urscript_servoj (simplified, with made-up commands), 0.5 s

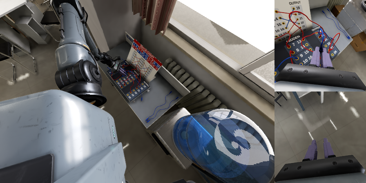R joints -2 3 -116 73 -36 -48 145, -278 33 820, -51 5 -86, -2 100 7, 24. L joints 14 99 -106 98 41 27 -102, 187 534 1012, 58 -42 -70, -40 -89 20, 10. Torso joints 637. Base. Head 74 69. Camera 175 54 1744, 10 35 -93, 96 -27 0
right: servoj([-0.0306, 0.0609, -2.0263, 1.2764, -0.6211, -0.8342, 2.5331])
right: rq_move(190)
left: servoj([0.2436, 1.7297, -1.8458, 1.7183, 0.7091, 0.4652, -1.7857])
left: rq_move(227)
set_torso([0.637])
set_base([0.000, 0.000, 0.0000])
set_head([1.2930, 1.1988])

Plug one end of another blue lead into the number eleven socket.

left: servoj([0.1109, 1.4315, -1.9463, 1.2573, 0.9435, 0.4881, -1.9028])
left: rq_move(255)
set_base([0.000, 0.000, -0.0001])
